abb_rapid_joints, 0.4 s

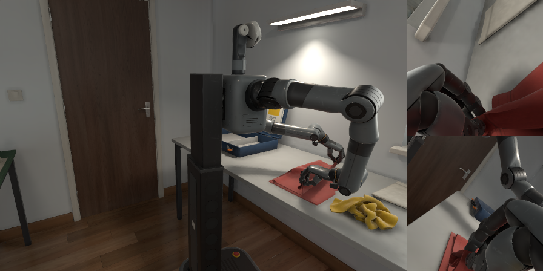R joints 58 83 -123 103 1 58 24, 301 -210 72, -13 52 -84, -17 82 54, 0, tips 17 44 121, 24 57 124, 6 56 124, -13 52 121. L joints 43 11 -46 61 27 -38 -2, 705 -20 60, 27 5 -96, -67 73 -15, 1, tips 17 -41 122, 25 -59 125, 6 -59 125, -13 -52 121. Torso joints 732. Base. Camera -475 -986 561, 33 91 -26, 94 -34 0
T_ROB_R: MoveAbsJ [58.2,82.6,-122.9,103.4,1.2,58.0,24.1], vmax, fine, tool0;
T_ROB_R: g_MoveTo 0.0;
T_ROB_R: Set_thumb [17.2,44.1,120.8];
T_ROB_R: Set_index [24.4,57.0,124.3];
T_ROB_R: Set_middle [5.6,56.2,124.0];
T_ROB_R: Set_ring [-13.0,52.1,121.1];
T_ROB_L: MoveAbsJ [42.8,11.4,-45.9,61.2,26.9,-38.3,-2.3], vmax, fine, tool0;
T_ROB_L: g_MoveTo 0.7;
T_ROB_L: Set_thumb [16.6,-41.5,121.9];
T_ROB_L: Set_index [24.5,-58.7,124.7];
T_ROB_L: Set_middle [5.6,-58.8,124.9];
T_ROB_L: Set_ring [-13.0,-51.9,121.2];
Set_torso [731.7];
Set_base [0.0,0.0,0.0];

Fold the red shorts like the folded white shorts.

T_ROB_R: MoveAbsJ [55.8,80.4,-122.3,100.5,2.4,58.9,21.3], vmax, fine, tool0;
T_ROB_R: Set_thumb [20.5,66.6,109.3];
T_ROB_R: Set_index [23.5,40.3,117.0];
T_ROB_R: Set_middle [5.6,47.8,119.9];
T_ROB_R: Set_ring [-13.1,52.2,121.0];
T_ROB_L: MoveAbsJ [42.6,10.3,-46.1,59.3,25.3,-36.5,-1.5], vmax, fine, tool0;
T_ROB_L: g_MoveTo 0.0;
T_ROB_L: Set_thumb [21.1,-67.1,109.5];
T_ROB_L: Set_index [22.6,-39.8,116.6];
T_ROB_L: Set_middle [5.6,-48.3,120.2];
T_ROB_L: Set_ring [-13.1,-51.8,121.2];
Set_base [-0.1,0.0,0.0];
